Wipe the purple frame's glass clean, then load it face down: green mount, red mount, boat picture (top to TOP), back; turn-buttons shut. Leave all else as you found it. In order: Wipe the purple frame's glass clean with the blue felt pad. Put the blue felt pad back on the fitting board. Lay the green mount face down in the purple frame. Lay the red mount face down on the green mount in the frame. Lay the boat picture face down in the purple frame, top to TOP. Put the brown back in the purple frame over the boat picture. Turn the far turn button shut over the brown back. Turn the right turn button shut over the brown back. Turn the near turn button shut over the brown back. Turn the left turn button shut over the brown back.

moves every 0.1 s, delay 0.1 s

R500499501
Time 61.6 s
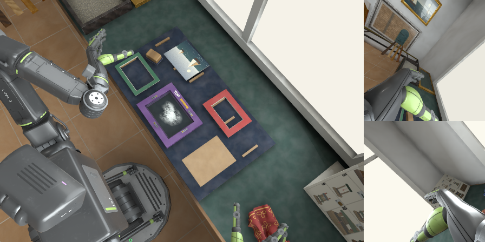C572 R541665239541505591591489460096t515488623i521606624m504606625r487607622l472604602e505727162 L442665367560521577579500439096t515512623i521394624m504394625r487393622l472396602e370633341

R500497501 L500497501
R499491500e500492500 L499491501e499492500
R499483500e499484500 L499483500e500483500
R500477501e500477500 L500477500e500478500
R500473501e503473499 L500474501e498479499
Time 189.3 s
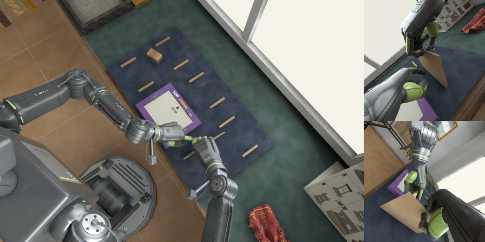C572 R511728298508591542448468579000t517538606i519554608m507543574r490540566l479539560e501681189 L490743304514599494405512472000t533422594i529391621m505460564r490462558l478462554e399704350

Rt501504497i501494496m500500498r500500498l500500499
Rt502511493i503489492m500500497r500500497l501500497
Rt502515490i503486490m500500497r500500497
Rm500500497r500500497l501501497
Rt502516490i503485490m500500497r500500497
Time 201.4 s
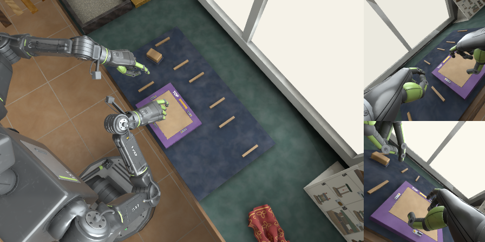C572 R466738333517598512580479557035t557535614i517613616m504557611r489542591l479538571e460741255 L444725371514599494405512472000t533422594i529391621m505460564r490462558l478462554e338687375

Rt492559464i507517488m501573484r495586498l480577509
Rt485535477i505506494r499546482l488553488
Rt492512492i503500499m500506495l498518489
Rt497496507i502494506m500475515r500493505l500502498
Rt491489515i502484514m500420512r502450517l503477512
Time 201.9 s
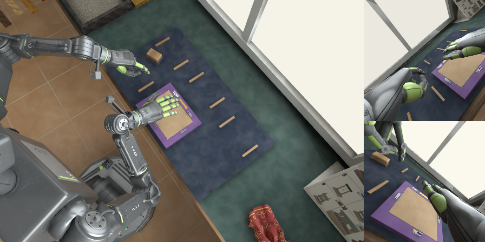C572 R466738333517598512580479557025t563599576i527638602m504641613r483636606l460616591e460741255 L444725371514599494405512472000t533422594i529391621m505460564r490462558l478462554e338687375

Rt481484518i502479515m501399472r506408492l512436505
Rt474483513i501478513m501428444r506416452l517425471
Rt480491505m501475452r507458440l512452452
Rt489494502l507486465
Rt497498499i500497502m500500493l503500488
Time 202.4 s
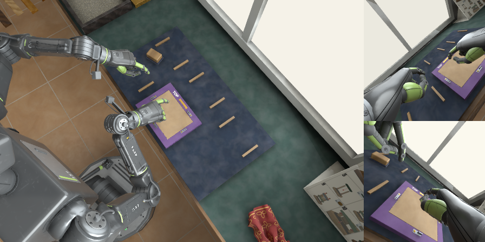C572 R466738333517598512580479557000t534581594i529612620m505539570r490537565l477536563e460741255 L444725371514599494405512472000t533422594i529391621m505460564r490462558l478462554e338687375

Rt500498500m500501495r500500497l501501495
R504499498500498500500t500498500l501500498 L503501496501502499500
R511500497500496501500l500500498 L508506491502506498500
R518502495500495501500l500501499 L513511485503510497500
R523503494499493501500l500501499 L517515480504513496500
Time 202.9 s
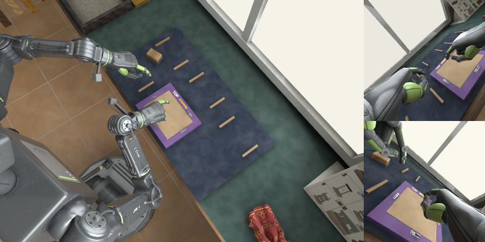C572 R469738333516598512577480560000t533578594i529610622m505540564r490537559l478536556e461741253 L446727369516599495403514478000t533422594i529391621m505460564r490462558l478462554e339688375

R527502493499491501500l500501499 L518517478505515495500
R530500493499490502500 L519517478505515494500
R531500492499489502500 L520517478504515494500
R531502492499490501500 L520516477504516495500
R528505493499491501500 L519515478505516495500e519506498
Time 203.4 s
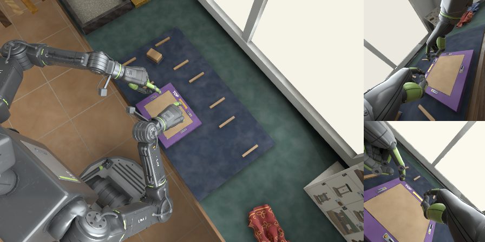C572 R485740329511599512566484574000t533578594i529610622m505540564r490537559l478538555e471739244 L457737357524597497403524508000t533422594i529391621m505460564r490462558l478462554e346695374

R524507494499492501500 L518517479505515495500e518505498
R519508495499494501500 L515516482504512495500
R514507497500495501500e510495488 L512513486503510496500
R508505498500497500500 L507508491501507498500
R503501498 L502503495500503499500
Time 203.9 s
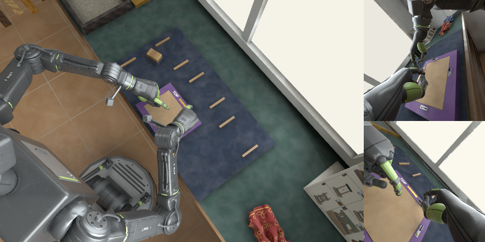C572 R496744327508599511556486582000t533578594i529610622m505540564r490537559l478538555e478736235 L466745348531595498410530533000t533422594i529390621m505460564r490462558l478462554e355699372

hold
hold
hold
hold
L500499500
R499499500 L499499500
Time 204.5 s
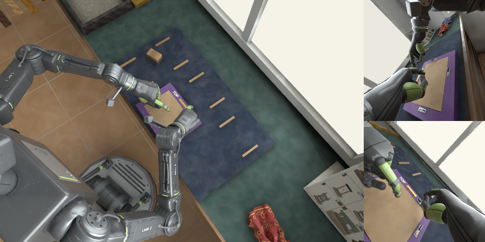C572 R496744327508599511556486582000t533578594i529610622m505540564r490537559l478538555e479736234 L467746347531595498411530534000t533422594i529390621m505460564r490462558l478462554e356699372

hold
hold
hold
R498505500 L500508500
R498512501 L501516501
R498514501 L502516500
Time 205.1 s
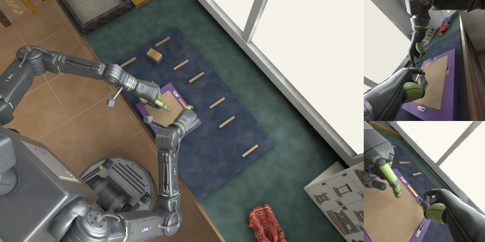C572 R496746327508599511556486582000t533578594i529610622m505540564r490537559l478538555e479736234 L467748348531595498411530534000t533422594i529390621m505460564r490462558l478462554e356700372

R499510500 L501511500
R496505497 L500508500
R494501495500498500500 L499507500
R497499493500492500500 L499508500
R502499492500485500500 L499509500
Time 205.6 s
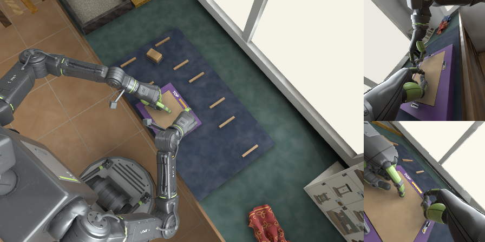C572 R494750326508599512554486583000t533578594i529610621m505540564r490537559l478538555e477737231 L467753348532595497411531534000t533422594i529388620m505460564r490462558l478462554e357703370

R505500493500482500500i501499500 L500509499i499502501
R506500494500481500500 Li499505503
R506499494500480501500 L499506499i499507504
R507498495500480501500i502494502 Li499508504
R507498495501481500500i502493503
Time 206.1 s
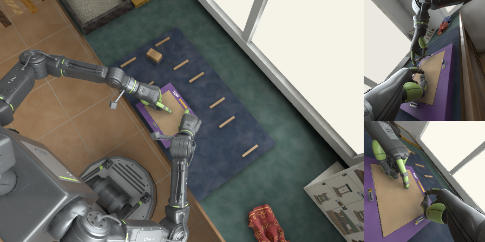C572 R498750324503599513523487596000t533578594i528616619m505540564r490537559l478538555e485731223 L467754348534594497412533533000t533422594i529385619m505460564r490462558l478462554e356704370

R507499495501481500500i502492503
R508499496500480500500i502491503 Li499509504
R508499496500480500500i502490503 Li499510504
R509499497500480500500
R510499497500481500500i501491503 Li499511504
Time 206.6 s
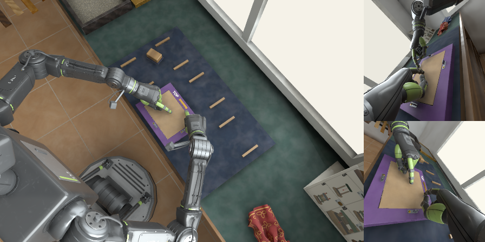C572 R502750322499599514489486598000t533578594i529612620m505540564r490537559l478538555e492724221 L467754348534594496412533533000t533422594i529385620m505460564r490462558l478462554e356704370

R510499498500481500500 Li499512504
R510499498500480500500 Li499513505
R510500499500480500500i499491503 Li499514505
R509499500500482500500i499491504 Li499514505
R506499499500489500500 Li499515505
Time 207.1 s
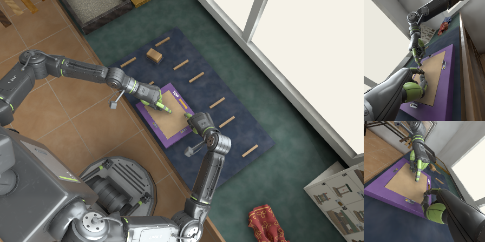C572 R507750323494599512455486588000t533578594i530612620m505540564r490537559l478538555e496719228 L468754348534594496412533533000t533422594i529387620m505460564r490462558l478462554e356704370

Ri499490504 Li499516505
R502500497500499500500
hold
Ri499491503
Li499516504
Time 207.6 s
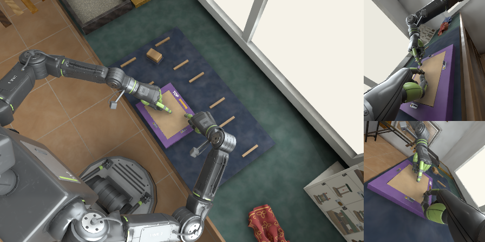C572 R507750323493599513450485585000t533578594i530610621m505540564r490537559l478538555e497718231 L468754348534594496412533533000t533422594i529388621m505460564r490462558l478462554e357704370

R502500497499499500500
R504500498499496500500 Li499517504
R505500499500493499500i498491503
R504500499500494499500
R502500499i498491502 Li499517505
R498498501
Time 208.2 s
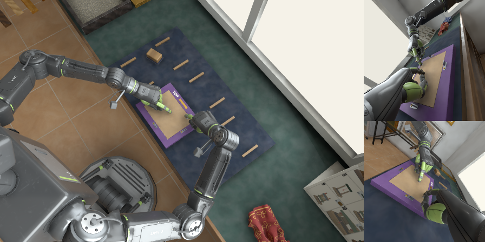C572 R509750323492599512443486581000t533578594i529611621m505540564r490537559l478538555e497717234 L468754348534594496412533533000t533422594i529389620m505460564r490462558l478462554e357704370

R495495504
R496487502500503500500i499493502
R497481498500506500500i499494501
R495485493500510500500i500502500 Li498517505
R492493490500515500500i501506499
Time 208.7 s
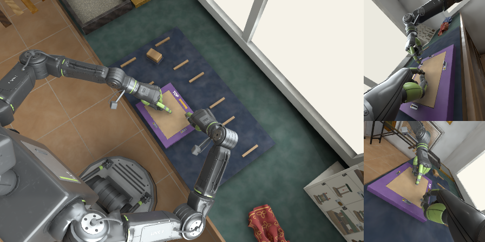C572 R507745324493599512447486583000t533578594i527601623m505540564r490537559l478538555e498716233 L468753348534594496412534533000t533422594i529390621m505460564r490462558l478462554e357704370

R491498488500518500500i501507498
R490499488500518500500i501505498
R490499489500518500500
R491499489500519500500
R491499488500519500500i500501500
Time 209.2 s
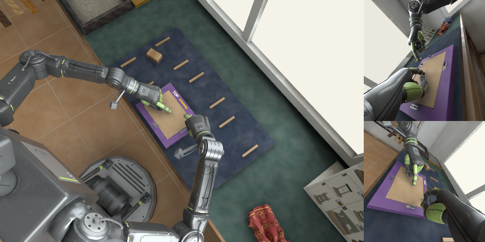C572 R503743318497599514476486596000t533578594i529609621m505540564r490537559l478538555e496719219 L468753348534594496412534533000t533422594i528390621m505460564r490462558l478462554e357704370

R491499488500518500500 Li499517505
R490499489500518500500
R491499489500519500500
R491499489500519500500
R490499489500519500500
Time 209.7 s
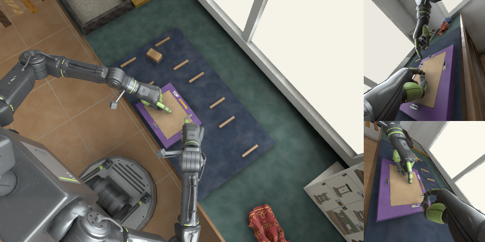C572 R498743312502599514511486598000t533578594i529610621m505540564r490537559l478538555e492721209 L468753348535594496412534533000t533422594i529390622m505460564r490462558l478462554e357704370

R490499488499519500500
R491499488499518500500e486514499
R491500489500518500500 Li499516504
R491502490500517500500
R494507493500512500500
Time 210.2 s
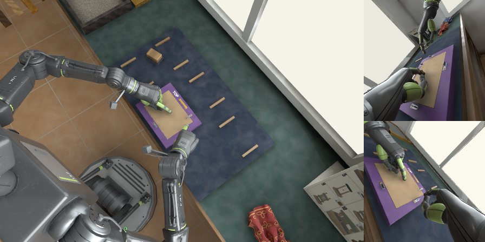C572 R494743305506599513545486588000t533578594i529610621m505540564r490537559l478538555e485727207 L468753348534594496412534533000t533422594i529390622m505460564r490462558l478462554e357704370

R496513496499507500500
R498515498499503500500
R499513500
R498508503
R496502506500499500500
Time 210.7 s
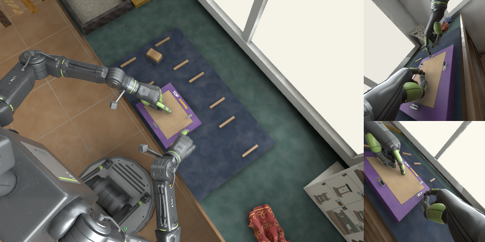C572 R492749303508599511556486582000t533578594i529610621m505540564r490537559l478538555e479731205 L468753348534594496412534533000t533422594i529390621m505460564r490462558l478462554e357704370

R499499506500493500500
R503499505500486500500
R505500503500482500500 Li499516504
R505500503500482500500i503502499
R504500504500482500500i504503499
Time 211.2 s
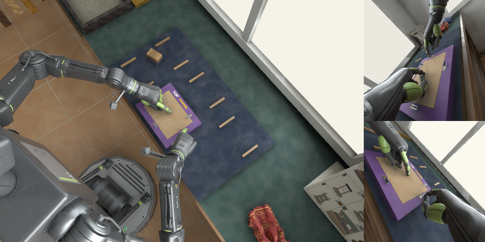C572 R494750305506599513538486591000t533578594i525608622m505540564r490537559l478538555e485726203 L468753348534594497412534533000t533422594i528391622m505460564r490462558l478462554e357704370

R503500504500481501500
R503499504500481501500i505504498 Li500515503
R503499504499482500500i505504498
R503499505500482500500i506505498
R502499505500481500500i506504499 Li499516504
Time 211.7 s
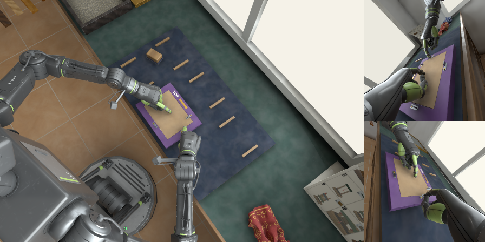C572 R497750306502599514510486599000t533578594i526608622m505540564r490537559l478538555e491719202 L468753348534594496412534533000t533422594i529391621m505460564r490462558l478462554e357704370

R501499504500481500500i507504499
R501499505500481501500i507504498
R500499505500481501500i507504498
R500499504500481500500
R499499504500481500500
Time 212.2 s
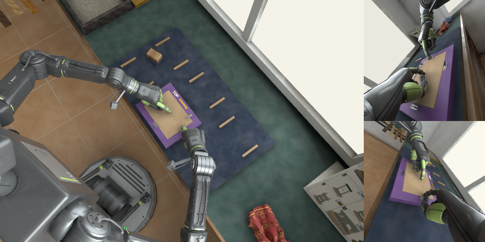C572 R500750308497599514478486597000t533578594i529609622m505540564r490537559l478538555e495715206 L468753348534594496412534533000t533422594i529391621m505460564r490462558l478462554e357704370

R499499504500481500500 Li498516505
R499499504500481500500i505503498
R499498504500482500500
R497498502500488501500 Li499515505
Ri505502499
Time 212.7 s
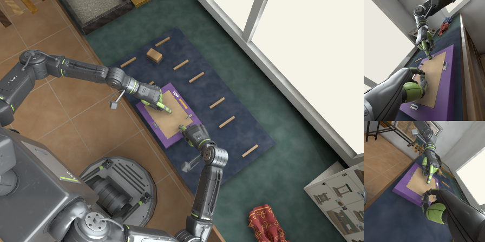C572 R501750311493599512449486585000t533578594i529611621m505540564r490537559l478538555e498715216 L468753348534594496412534533000t533422594i529390621m505460564r490462558l478462554e356704370

R496498499500497500500
Li498514504
R496499500
R496498500500499500500i505501499
R498496502500504500500
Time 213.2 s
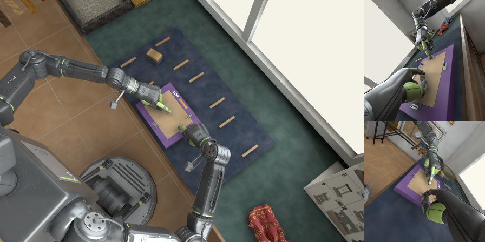C572 R501750311493599512446486583000t533578594i529611621m505540564r490537559l478538555e498715217 L468753348535594496412534533000t533422594i529390622m505460564r490462558l478462554e356704370

R500494503500508501500i504501499
R496486501500508500500
R489479499500506500500i498499501
R475485496500510500500i496498501
R460495493500515500500
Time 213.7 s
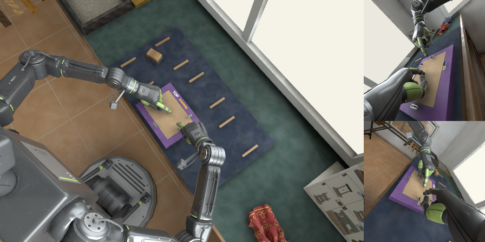C572 R498744311494599512458486590000t533578594i532611621m505540564r490537559l478538555e498714214 L468753348534594496412534533000t533422594i528390622m505460564r490462558l478462554e357704370

R452499491500518500500 Li499514503
R450499491500518500500i499500500
R451499492500518500500 Li500515503
R455500493500517500500
R468506495501512500500 Li499516504
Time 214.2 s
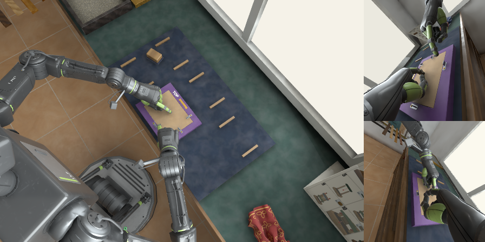C572 R473743306499599514489486598000t533578594i529610621m505540564r490537559l478538555e494717205 L468754348534594496412533533000t533422594i529390621m505460564r490462558l478462554e357704370

R482513497500507500500 Li499515504
R492516499 Li499515505
R498514500500501500500
R503507502 Li499517505
R506502504500499500500 Li499516505
